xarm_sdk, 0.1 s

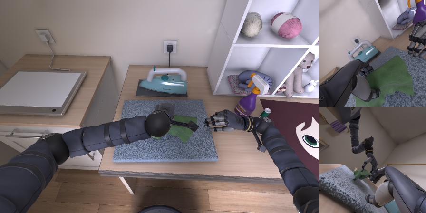R 487 -219 809, 15 81 -56, -4 57 82, 39, tips 15 20 124, 24 74 125, 6 74 126, -10 40 66, -21 39 59. L 499 -44 840, 17 -9 -98, -97 18 -18, 47, tips 15 -17 124, 21 -80 125, 4 -79 125, -13 -77 121, -27 -76 109. Base. Head 0 50. Camera 127 0 1378, 64 0 -77, 0 -100 0
right.set_servo_cartesian([486.8, -219.0, 808.7, 124.3, 6.6, 174.1])
right.set_gripper_position(349)
right.move_thumb(15.2, 19.9, 124.4)
right.move_index(23.6, 74.3, 125.4)
right.move_middle(6.4, 74.4, 125.6)
right.move_ring(-9.7, 39.7, 65.9)
right.move_little(-21.4, 38.9, 59.3)
left.set_servo_cartesian([498.9, -44.4, 839.7, -169.5, -3.0, -101.0])
left.set_gripper_position(419)
left.move_thumb(14.8, -17.2, 124.2)
left.move_index(21.0, -80.1, 125.1)
left.move_middle(3.9, -78.8, 124.9)
left.move_ring(-12.9, -76.8, 121.1)
left.move_little(-27.2, -75.7, 109.4)
base.move(0.0, 0.0, 0.0)
head.move(0.0, 50.1)

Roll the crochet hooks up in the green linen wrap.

right.set_servo_cartesian([486.7, -219.0, 808.8, 124.4, 6.6, 174.1])
right.move_thumb(15.5, 20.0, 124.4)
right.move_middle(6.3, 74.4, 125.5)
right.move_ring(-9.7, 39.6, 65.9)
right.move_little(-20.8, 39.1, 59.1)
left.set_servo_cartesian([506.9, -43.6, 846.8, -166.5, -2.9, -100.6])
left.set_gripper_position(269)
left.move_thumb(15.6, -29.1, 122.4)
left.move_index(20.8, -73.9, 124.9)
left.move_middle(4.0, -76.2, 124.8)
left.move_ring(-12.9, -77.1, 121.1)
left.move_little(-27.1, -76.1, 109.4)
base.move(-0.1, 0.0, 0.0)
head.move(0.0, 50.0)
